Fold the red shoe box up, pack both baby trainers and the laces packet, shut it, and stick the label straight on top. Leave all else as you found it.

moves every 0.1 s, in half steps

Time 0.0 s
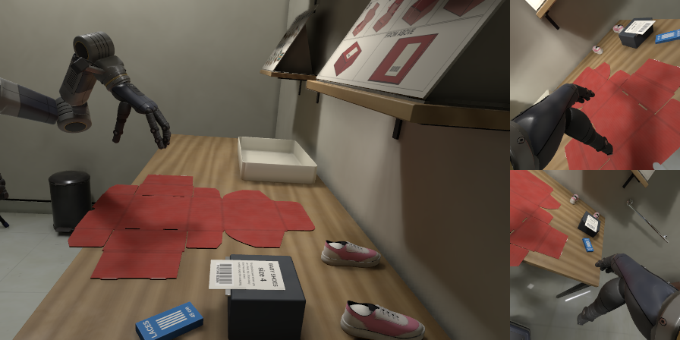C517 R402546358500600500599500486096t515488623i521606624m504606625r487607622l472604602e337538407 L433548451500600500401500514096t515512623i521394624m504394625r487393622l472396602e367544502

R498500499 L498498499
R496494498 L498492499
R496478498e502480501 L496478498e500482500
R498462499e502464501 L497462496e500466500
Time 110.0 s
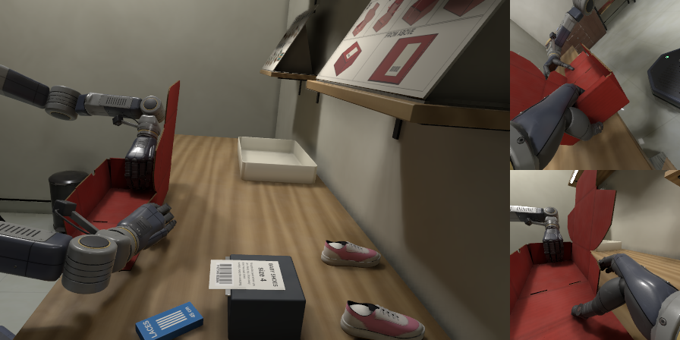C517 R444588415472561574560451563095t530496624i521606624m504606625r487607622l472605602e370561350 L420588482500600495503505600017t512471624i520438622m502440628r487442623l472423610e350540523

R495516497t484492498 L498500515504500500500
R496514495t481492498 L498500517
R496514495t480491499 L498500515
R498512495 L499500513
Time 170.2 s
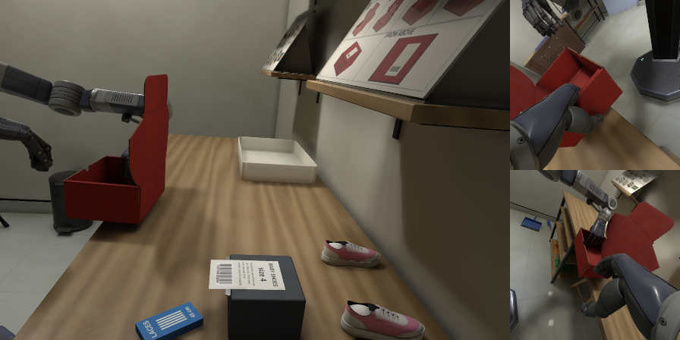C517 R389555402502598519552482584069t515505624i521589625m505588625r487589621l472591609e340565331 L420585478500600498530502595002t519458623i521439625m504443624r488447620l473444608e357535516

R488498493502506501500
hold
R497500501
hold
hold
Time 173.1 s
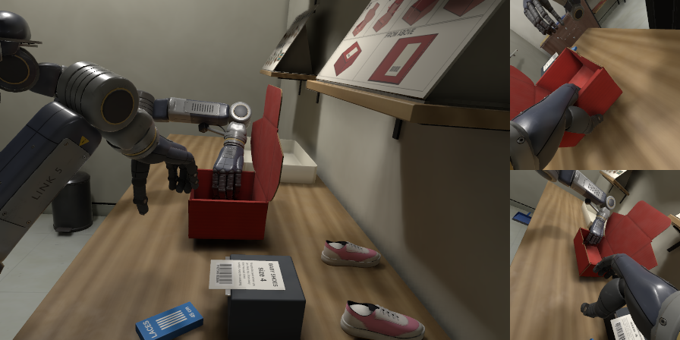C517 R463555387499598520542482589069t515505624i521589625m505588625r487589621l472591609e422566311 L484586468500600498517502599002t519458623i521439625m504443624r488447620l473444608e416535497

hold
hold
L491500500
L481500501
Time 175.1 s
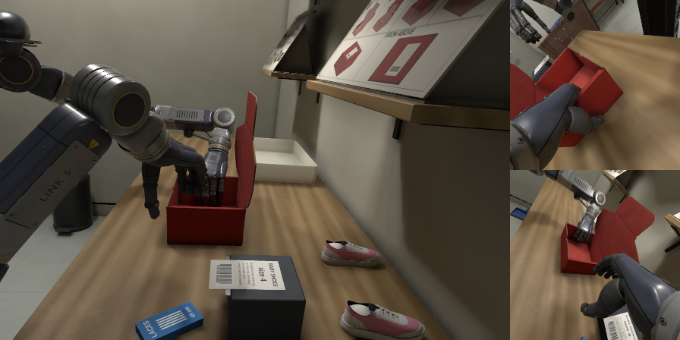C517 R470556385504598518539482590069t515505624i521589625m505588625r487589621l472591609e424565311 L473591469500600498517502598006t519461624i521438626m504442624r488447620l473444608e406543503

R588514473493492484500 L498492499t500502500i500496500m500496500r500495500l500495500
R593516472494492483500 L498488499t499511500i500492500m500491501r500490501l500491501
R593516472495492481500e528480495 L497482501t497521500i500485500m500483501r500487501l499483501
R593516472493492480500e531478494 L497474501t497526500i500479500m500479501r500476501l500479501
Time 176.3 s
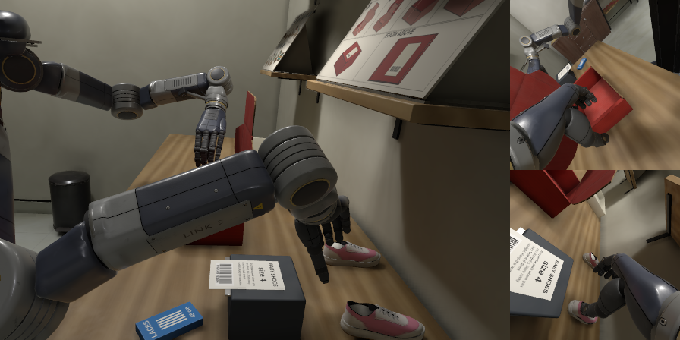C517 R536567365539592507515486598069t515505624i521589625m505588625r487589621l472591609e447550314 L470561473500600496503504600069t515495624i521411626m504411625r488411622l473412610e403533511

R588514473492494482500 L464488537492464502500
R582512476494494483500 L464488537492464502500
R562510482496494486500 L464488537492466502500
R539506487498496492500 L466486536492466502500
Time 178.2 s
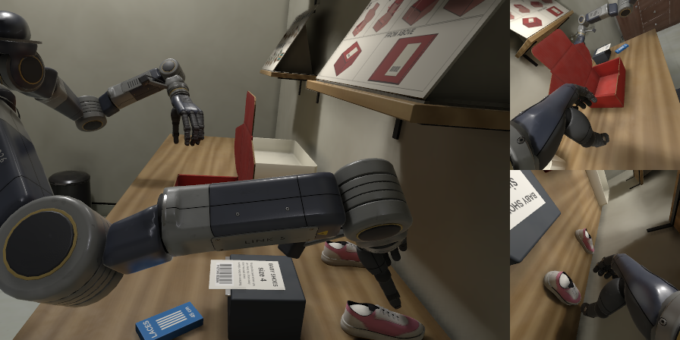C517 R556571359551586505508489599069t515505624i521589625m505588625r487589621l472591609e457544321 L452555492503598481440517578069t515495624i521411626m504411625r488411622l473412610e370546520

hold
hold
R497512501495500502500
R495530502490500501500
R493550501487500499500e496510503
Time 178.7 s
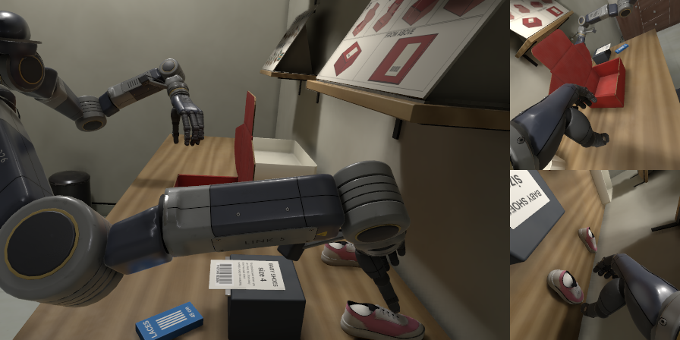C517 R556574359550587502509493599069t515505624i521589625m505588625r487589621l472591609e457544321 L452555492503598481440517578069t515495624i521411626m504411625r488411622l473412610e370546520

R493564501487500499500e495514504
R496560500493500501500
R496550500497500501500
R497530501
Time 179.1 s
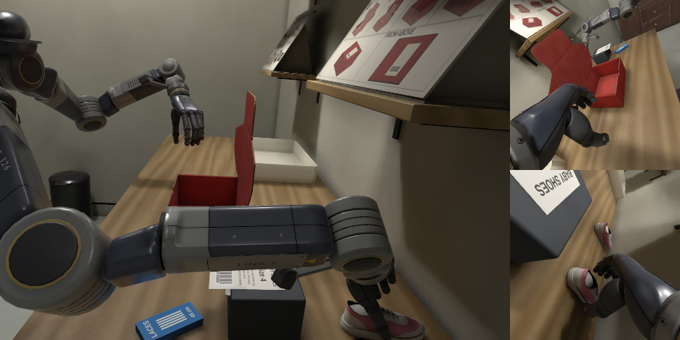C517 R555587359550587496508500600069t515505624i521589625m505588625r487589621l472591609e456548322 L452555492503598481440517578069t515495624i521411626m504411625r488411622l473412610e370546520

R497516501
R498504499
hold
hold
Rt500506500i500496500m499496500r500495500l500496501
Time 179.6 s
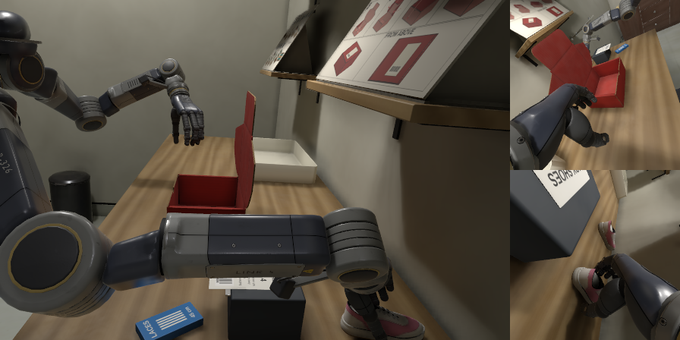C517 R555589359550587496508500600069t515505624i521589625m505588625r487589621l472591609e455549323 L452555492503598481440517578069t515495624i521411626m504411625r488411622l473412610e370546520

R497498501t500514500i500488500m499488500r500488500l500488501
Ri500488500m500488500r500488500l500488500
Rt499511500i500488500m500488500r500488500l500490499
Rt499509500i500488500m500488500r500488500l500490500
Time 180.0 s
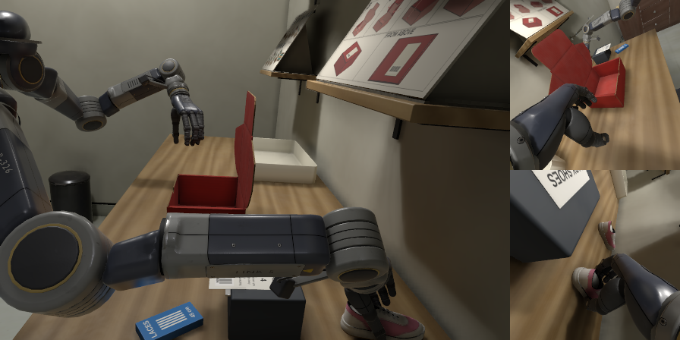C517 R555589359550587496509500600045t515517624i521577625m504577625r487578621l473579609e455549323 L452555492503598481440517578069t515495624i521411626m504411625r488411622l473412610e370546520

Rt500509500i500489500m500489500r500489500l500493500
Rt500498500i500499500m500495500r500495500l500495500
Rt501502499i500498499m500501499r500496500l500495500
Rt501509498i500496499m500500499r500498500
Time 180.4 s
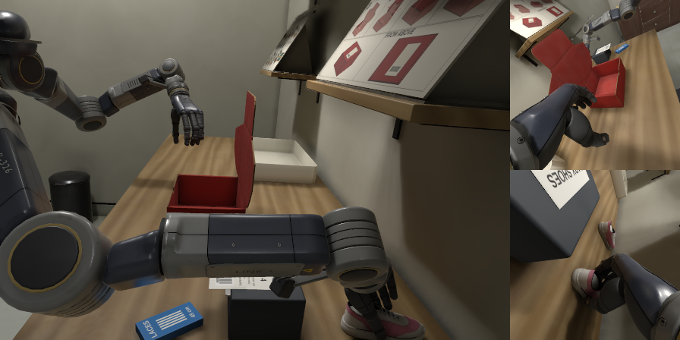C517 R555589359550587496509500600035t515520624i521570626m504568625r487566621l473569609e455549323 L452555492503598481440517578069t515495624i521411626m504411625r488411622l473412610e370546520

Rt501515497i500493498m500499499
Rm500497499
Rt501513497i500491498m500495499r500498499l500498500
R497496501
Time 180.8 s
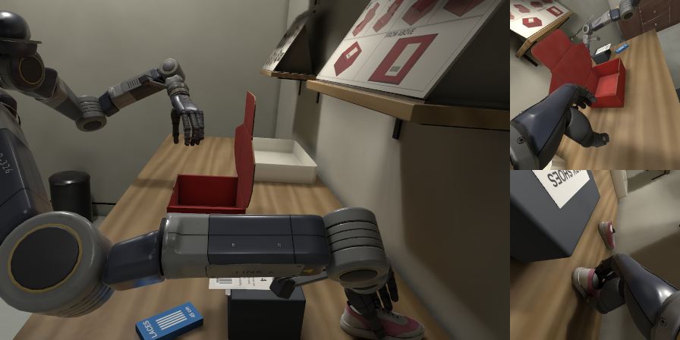C517 R555589359550587496508500600031t515523624i521570625m504569625r487565621l473566609e455549323 L452555492503598481440517578069t515495624i521411626m504411625r488411622l473412610e370546520

R498486499t501512498
R498474499
R498456499503500499500
R498444499507500499500
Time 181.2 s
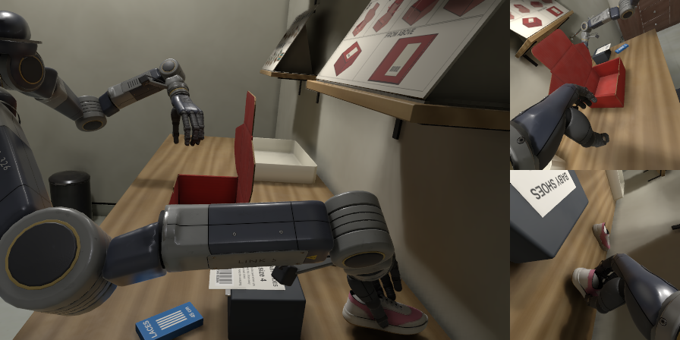C517 R555582359550587497509498600030t515523624i521569625m504568625r487564621l473565609e456547322 L452555492503598481440517578069t515495624i521411626m504411625r488411622l473412610e370546520

R496436498514500499500
R497434496520500497500
R497442496522500498500e500488491
R497452496522500498500
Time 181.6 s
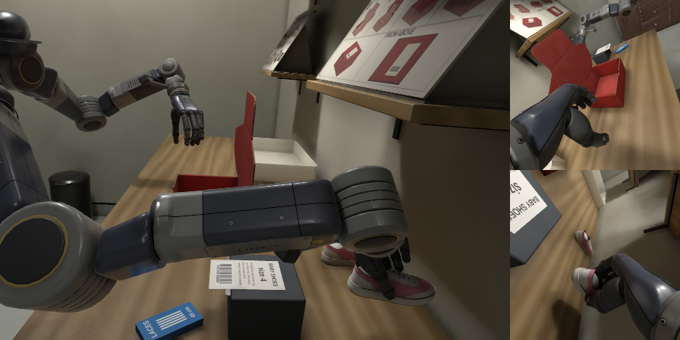C517 R555570359551585510508484598030t515523624i521569625m504568625r487564621l473565609e456545320 L452555492503598481440517578069t515495624i521411626m504411625r488411622l473412610e370546520

R499464497519500499500
R498476499513500498500
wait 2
R497498501500500500500
hold
R496498500
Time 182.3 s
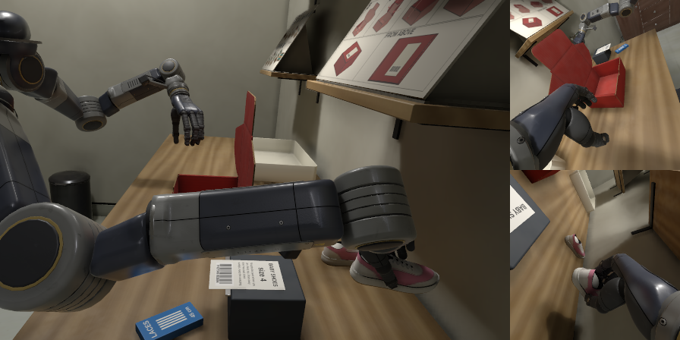C517 R555565359552584517508476597030t515523624i521569625m504568625r487564621l473565609e456545320 L452555492503598481440517578069t515495624i521411626m504411625r488411622l473412610e370546520

R483498506t500513498
R467498514498498499500
R447496526497498501500
R428494536497496501500
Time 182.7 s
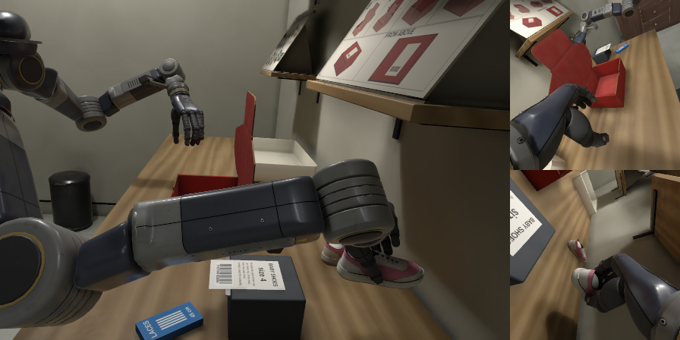C517 R551565361552584516507477597030t515523624i521569625m504568625r487564621l473565609e451549318 L452555492503598481440517578069t515495624i521411626m504411625r488411622l473412610e370546520

R415496542496496500500e453536481
R410496544496496500500e452534483
R409496546496494500500e455532491
R408496547496494500500
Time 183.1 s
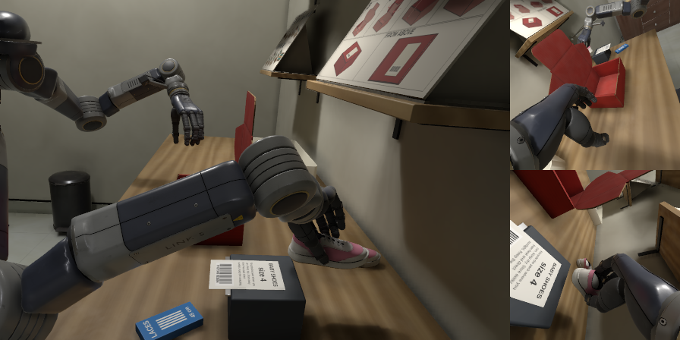C517 R530565371552584515504481598030t515523625i521569625m504568625r487564621l473565609e440557314 L452555492503598481440517578069t515495624i521411626m504411625r488411622l473412610e370546520

R408496547495496502500
R407494545495496502500
R407494545496494500500
R409496546496494500500e469522503
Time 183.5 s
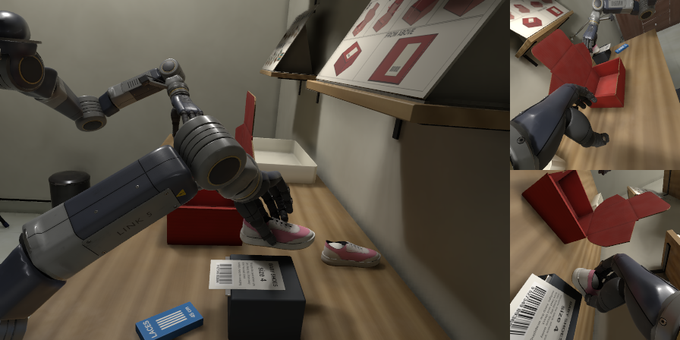C517 R509564382551585513501484599030t515523625i521569625m504568625r487564621l473565609e431564315 L452555492503598481440517578069t515495624i521411626m504411625r488411622l473412610e370546520

R409496546495496502500e473518503
R410496544495496502500t500513497r500500501e477518508
R410496544497496501500e480518512
R409496546497494501500
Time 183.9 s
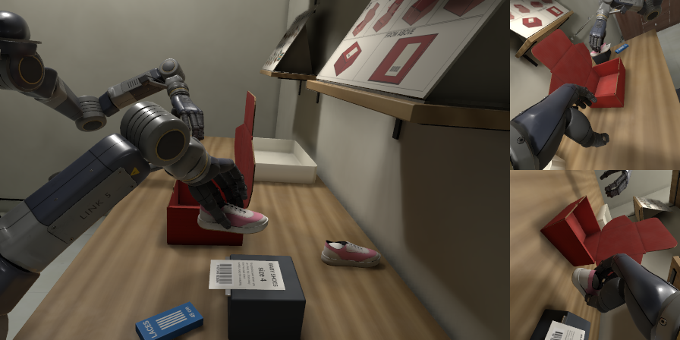C517 R490563392551585511498488599030t515523624i521569625m504568625r487564622l473565609e425569317 L452555492503598481440517578069t515495624i521411626m504411625r488411622l473412610e370546520

R412496547496494500500r500498499
R424496552496496500500
R444496565495496502500
R465496576495494502500
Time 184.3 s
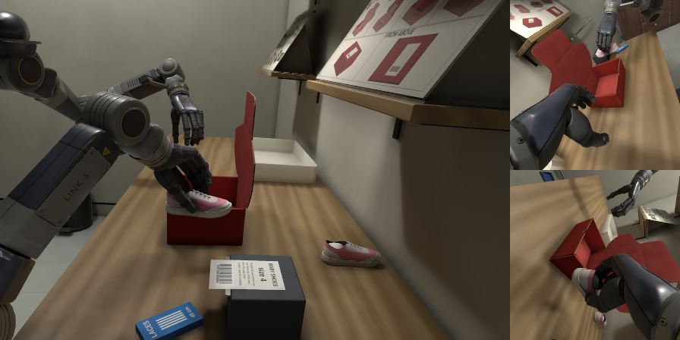C517 R473563404550586510495492600030t515523624i521569625m504568625r487564621l473565609e428570321 L451555492503598481440517578069t515495624i521411626m504411625r488411622l473412610e370546520

R486498588496494500500
R500496596496496500500
R505494599496496500500
R507494600496496498500
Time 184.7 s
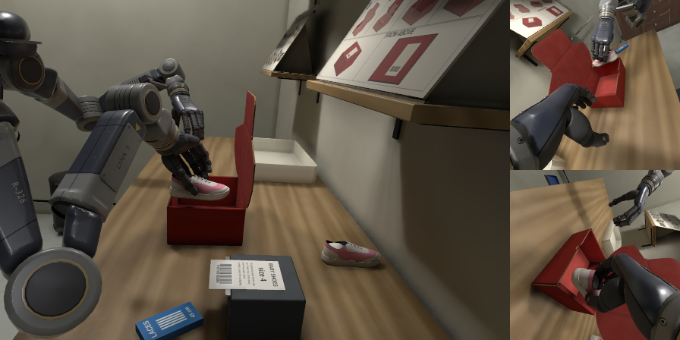C517 R472562424549587508491496600030t515523624i521569625m504568625r487564621l473565609e449564334 L452555492503598481440517578069t515495624i521411626m504411625r488411622l473412610e370546520

R507496600498496499500
R506500597497494501500e553462577
R506512584e536472563
R505530565498498499500e512494545
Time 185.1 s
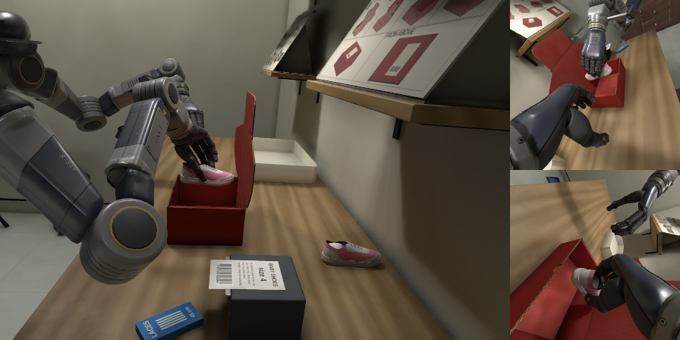C517 R474563446549587507488499599030t515523624i521569625m504568625r487564621l473565609e461556351 L452555492503598481440517578069t515495624i521411626m504411625r488411622l473412610e370546520

R503558536498498499500e488518518
R503578515
R501582503
R499574497
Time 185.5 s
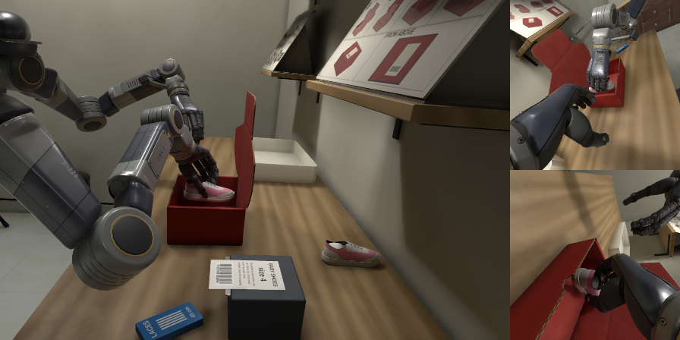C517 R474578451549587506487500599030t515523624i521569625m504568625r487564621l473565609e456563352 L452555492503598481440517578069t515495624i521411626m504411625r488411622l473412610e370546520

R499556497
R499538497
R499522497
R499512497
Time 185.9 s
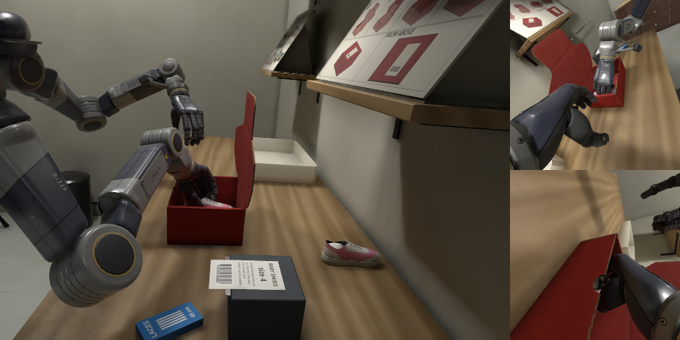C517 R474588451549587506487500599030t515523624i521569625m504568625r487564621l473565609e450567350 L452555492503598481440517578069t515495624i521411626m504411625r488411622l473412610e370546520

R499504497
hold
Ri499493499r501500500
hold
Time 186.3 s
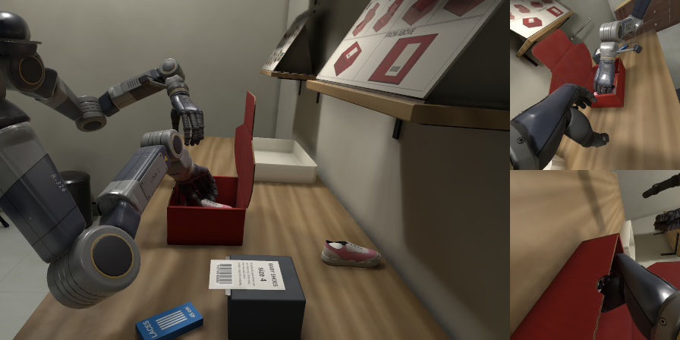C517 R474588451550587506487500599030t514524624i521569625m504568625r487564621l473565609e450568349 L452555492503598481440517578069t515495624i521411626m504411625r488411622l473412610e370546520

Rt501510498i500494499
Rt500503499i500498499m500499499r500499500
Rt500499500i501501500m500501500r499500500l500501500
Rt500498500i500502500m500502500r499502500l500503500
Rt500497500i500503500m500503500r500504500l500504500
Rt500496500i500504500m500504500r500505500l500505500
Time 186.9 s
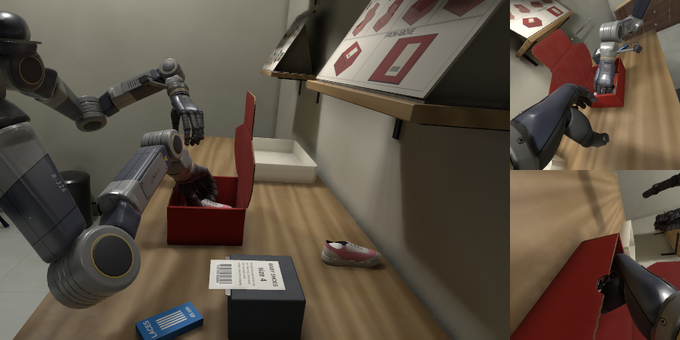C517 R474589451549587506487500599035t514521624i521571626m504570625r487566621l473567609e450567349 L452555492503598481440517578069t515495624i521411626m504411625r488411622l473412610e370546520

Rt501490500i500511500m500511500r500513500l500516500
R498500499t501492500i500509500r500513500
Rr500510500
Rt500499500i500501500
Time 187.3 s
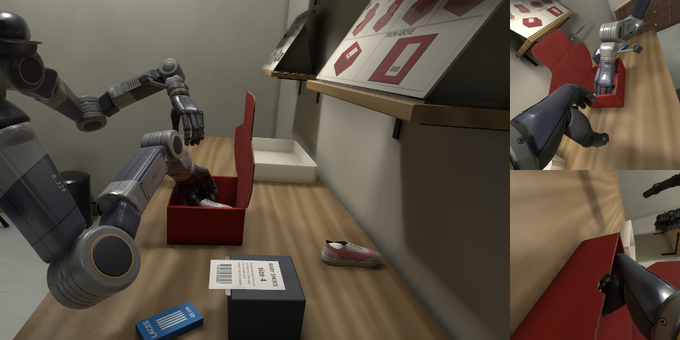C517 R474589451549587506487500599054t515512624i521581626m504581625r487581621l473583609e450568349 L452555492503598481440517578069t515495624i521411626m504411625r488411622l473412610e370546520

hold
hold
R499496497
R499484497
R499466497
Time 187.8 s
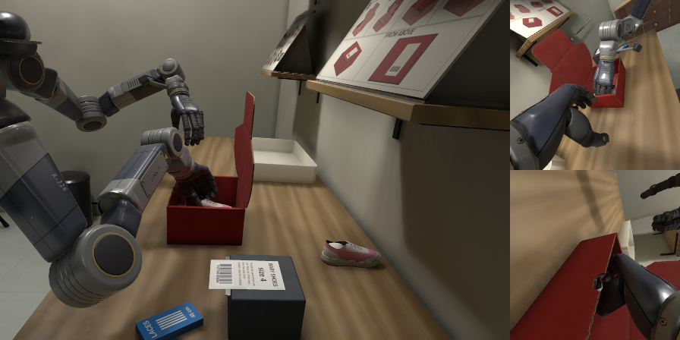C517 R474587451549587506487500599054t515512624i521581626m504581625r487581621l473583609e451567350 L452555492503598481440517578069t515495624i521411626m504411625r488411622l473412610e370546520

R498442499e533470511
R499422497
R502414492
R501418482
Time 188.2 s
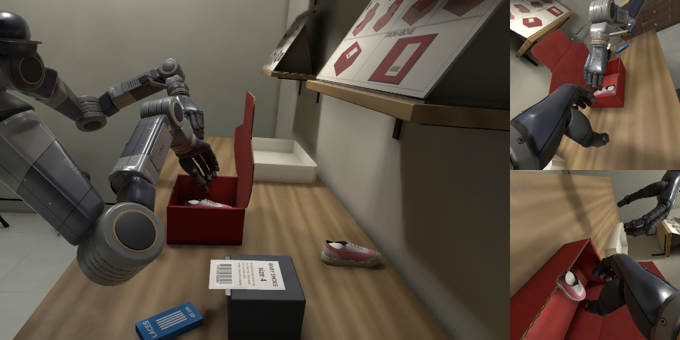C517 R475570450549587507487500599054t515512624i521581626m504581625r487582621l473583609e458560352 L452555492503598481440517578069t515495624i521411626m504411625r488411622l473412610e370546520

R506438460
R511460435
R517480416503502499500
R519496403e460520419
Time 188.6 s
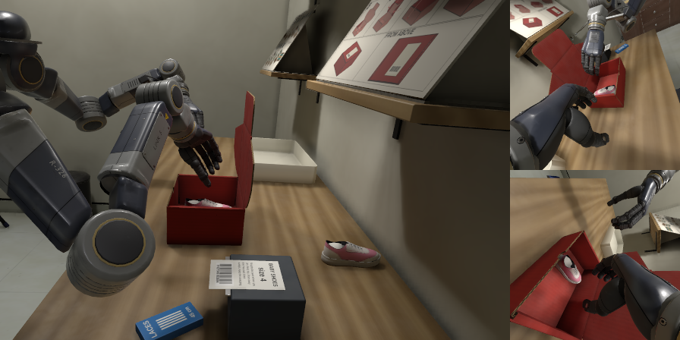C517 R478562435550586507488498599054t515512624i521581626m504581625r487582621l473583609e458559344 L452555492503598481440517578069t515495624i521411626m504411625r488411622l473412610e370546520

R519502399502502501500e451520418
R518500400e445522426
R518500400502502501500e438520434
R518500400
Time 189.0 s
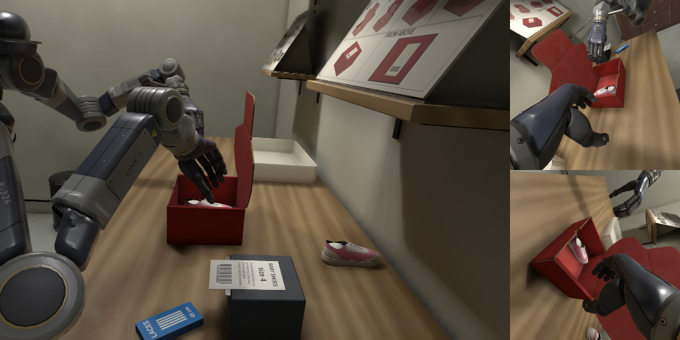C517 R482563413550586508489497599054t515512624i521581626m504581625r487582621l473583609e445563327 L452555492503598481440517578069t515495624i521411626m504411625r488411622l473412610e370546520

R518502400
R519502399502502501500
R522500402
R529500411
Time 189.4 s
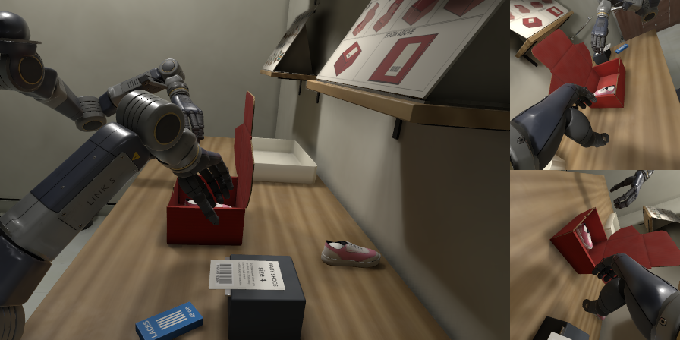C517 R487563392549586509489495599054t515512624i521581626m504581625r487582621l473583609e430567318 L452555492503598481440517578069t515495624i521411626m504411625r488411622l473412610e370546520

R544500433500502500500e486488476
R562500454502502501500
R581500478
R592500498503502499500
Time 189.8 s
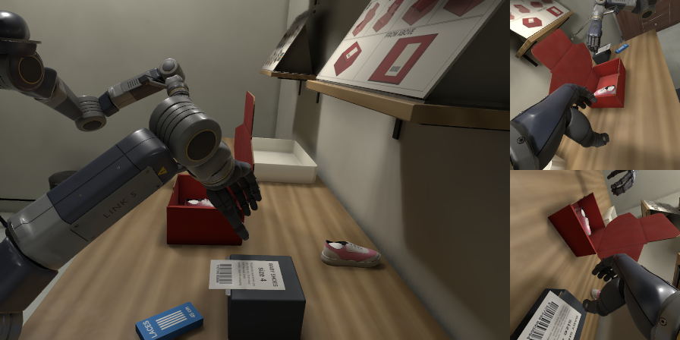C517 R502563384549587510490494599054t515512624i521581626m504581625r487582621l473583609e432563314 L452555492503598481440517578069t515495624i521411626m504411625r488411622l473412610e370546520

R596502512
R593504522
R589508533501502498500e564466524
R586510543503502499500e562466532
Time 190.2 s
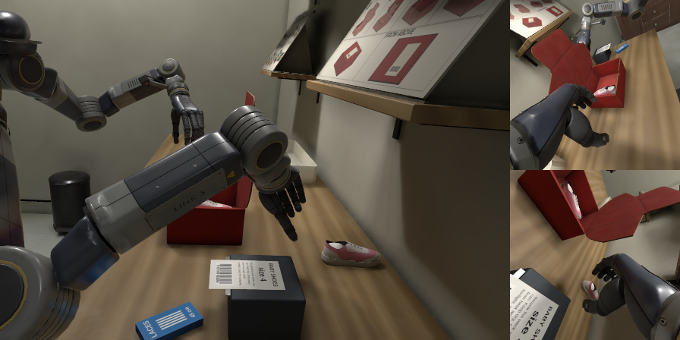C517 R523565389549587511492493599054t515512624i521581626m504581625r487582621l473583609e446556318 L452555492503598481440517578069t515495624i521411626m504411625r488411622l473412610e370546520

R585512549e561470543
R584514551501502498500e560470549
R584514551501502498500e557468554
R584512551504502497500e555464562
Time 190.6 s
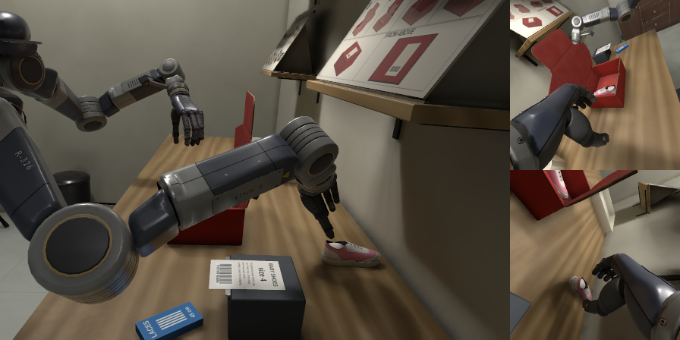C517 R542568400549587511492491599054t515512624i521581626m504581625r487582621l473583609e459549329 L452555492503598481440517578069t515495624i521411626m504411625r488411622l473412610e370546520

R580512549
R572512544
R552508533501502498500
R533504523
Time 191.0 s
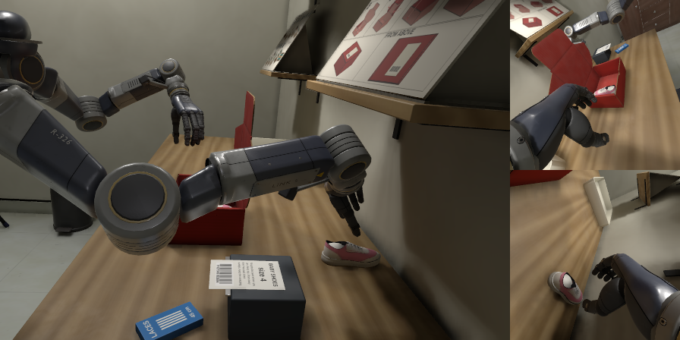C517 R557570409549586512494490599054t515512624i521581626m504581625r487582621l473583609e468541342 L452555492503598481440517578069t515495624i521411626m504411625r488411622l473412610e370546520

R515500510
hold
hold
hold
hold
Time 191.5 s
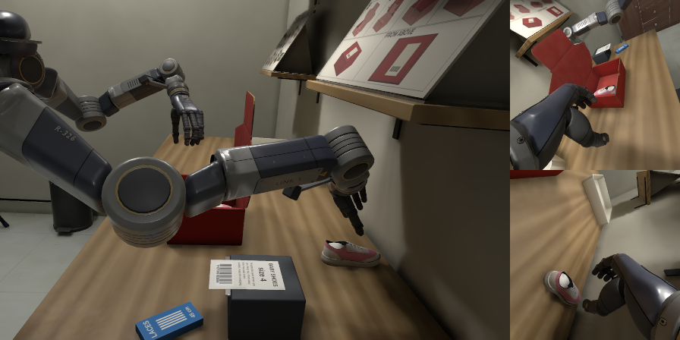C517 R558570410550586512494490599054t515512624i521581626m504581625r487582621l473583609e469540345 L452555492503598481440517578069t515495624i521411626m504411625r488411622l473412610e370546520

hold
R497514501496500500500t500493500i500507500m500507500r500508500l500506500
R496530500491500500500
R496550500487500499500
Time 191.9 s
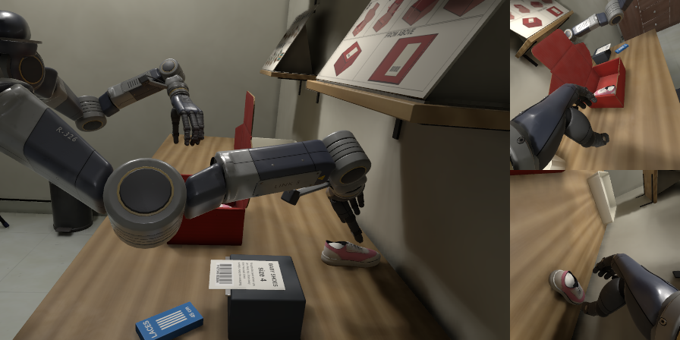C517 R558574410550586509493493600064t515507625i521587626m504587625r487588621l473589609e469541345 L452555492503598481440517578069t515495624i521411626m504411625r488411622l473412610e370546520

R496564500487500499500l500502499
R496562500491498500500i500501500
R496548500
R496530498
